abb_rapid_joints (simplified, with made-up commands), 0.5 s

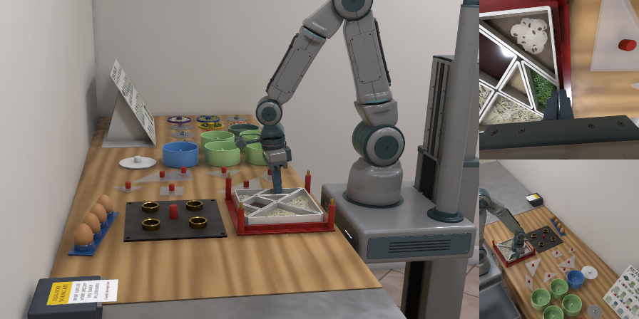R joints -1 10 -14 143 1 35 -13, 315 -63 41, -14 0 -99, 0 -100 0, 3. Torso joints 457. Base. Camera 672 1470 609, -15 -94 -30, -99 15 2
MoveAbsJ [-0.7,9.7,-13.8,143.4,0.7,35.0,-13.4], v10, fine, tool0;
g_MoveTo 2.6;
Set_torso [457.4];
Set_base [0.0,0.0,0.0];

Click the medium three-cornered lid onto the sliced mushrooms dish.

MoveAbsJ [-0.9,8.5,-13.9,143.1,0.2,36.5,-13.0], v10, fine, tool0;
g_MoveTo 15.6;
